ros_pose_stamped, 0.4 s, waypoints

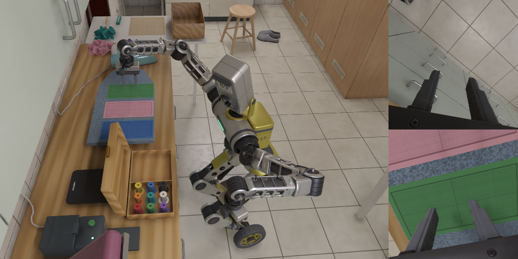R 477 -364 127, 0 0 -100, 98 -21 0, 46. L 248 468 64, 0 0 -100, -26 97 0, 40. Base. Camera 572 1003 1128, -22 -68 -70, -96 29 3
right_pose: {position: {x: 0.4769, y: -0.3640, z: 0.1274}, orientation: {x: -0.778, y: -0.628, z: 0.000, w: 0.001}}
right_gripper: {position: 0.0464}
left_pose: {position: {x: 0.2475, y: 0.4678, z: 0.0645}, orientation: {x: -0.131, y: 0.991, z: -0.001, w: 0.001}}
left_gripper: {position: 0.0401}
base: {forward: 0.0000, left: 0.0000, turn_left: 0.000}

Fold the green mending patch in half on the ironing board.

right_pose: {position: {x: 0.4767, y: -0.3804, z: 0.0937}, orientation: {x: -0.777, y: -0.629, z: 0.000, w: 0.001}}
left_pose: {position: {x: 0.2474, y: 0.4676, z: 0.0646}, orientation: {x: -0.131, y: 0.991, z: -0.001, w: 0.001}}
